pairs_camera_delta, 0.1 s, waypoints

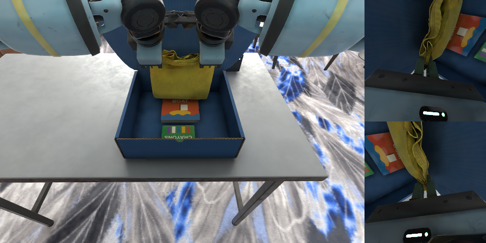R 61 -168 475, 1 9 100, -1 -100 9, 8. L -68 -168 478, 0 9 100, 1 100 -9, 7. Base. Head 0 49. Camera 421, 0 -66 -75

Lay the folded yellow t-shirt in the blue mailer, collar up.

R: position x=+1 y=+29 z=-6 rotation rx=+0.4 ry=+0.1 rz=-0.1 grip=-3 | L: position x=+0 y=+30 z=-7 rotation rx=+0.2 ry=+0.4 rz=+0.4 grip=-2 | base forward=+0 left=+0 turn_left=+0.0 | head pan=+0.0 tilt=+0.3
